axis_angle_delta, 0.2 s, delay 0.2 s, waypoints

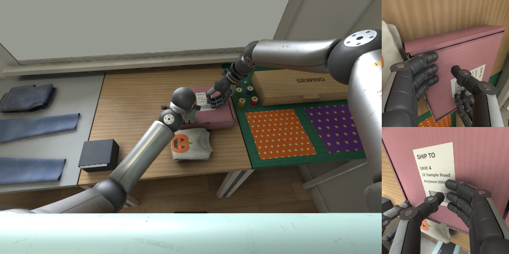R 662 -98 84, -2 46 -89, 6 -89 -46, 3, tips 0 -11 145, 23 9 147, 0 10 147, -23 10 147. L 594 10 87, 46 -4 -89, 88 -8 46, 22, tips 0 19 145, 23 -21 147, 0 -20 147, -23 -18 146. Base. Head 0 57. Camera 123 -1 703, 54 0 -84, 0 -100 0

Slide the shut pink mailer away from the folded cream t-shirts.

right position: 2.5 0.5 0.0; rotation: -0.16 0.02 -0.99 0.4; gripper: 0.3; thumb: 0.0 -0.1 0.0; index: 0.0 0.0 0.0; middle: 0.0 0.1 0.0; ring: 0.0 0.0 0.0
left position: 2.5 1.0 -0.5; rotation: -0.85 -0.40 -0.35 0.4; gripper: 2.3; thumb: 0.0 0.1 0.0; index: 0.0 -0.2 0.2; middle: 0.0 0.0 0.0; ring: 0.0 0.0 0.0
base: 0.1 0.0 0.0
